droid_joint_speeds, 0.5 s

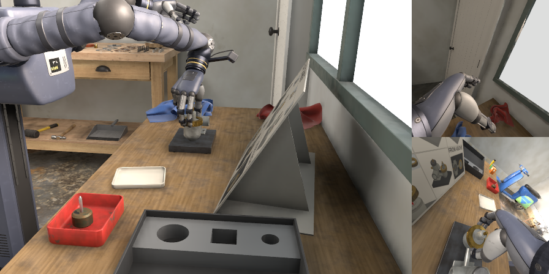R joints 104 3 -115 68 102 -109 163, 553 -82 89, 0 -1 -100, -25 -97 1, 54, tips 15 12 124, 24 81 125, 6 80 125, -10 43 56, -22 42 51. L joints -24 133 49 142 55 -93 172, 489 242 346, 86 -15 -50, -29 -93 -23, 96, tips 15 12 123, 21 -106 124, 4 -106 125, -13 -107 122, -28 -104 102. Torso joints 572. Base. Camera 719 -1099 396, -12 94 -33, 99 13 1

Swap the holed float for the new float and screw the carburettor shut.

[0.21, 0.35, -0.05, 0.93, -0.75, 0.60, -1.07, 0.31, -0.001, -0.020, 0.000, 0.000, 0.014, 0.000, 0.000, 0.014, 0.001, 0.000, -0.001, 0.006, -0.001, -0.002, 0.003, 0.00, 0.00, 0.00, 0.00, 0.00, 0.00, 0.00, 0.00, 0.000, 0.000, 0.000, 0.000, 0.000, 0.000, 0.000, 0.000, 0.000, 0.000, 0.000, 0.000, 0.000, 0.000, 0.000, 0.000, 0.000, 0.000, 0.000]
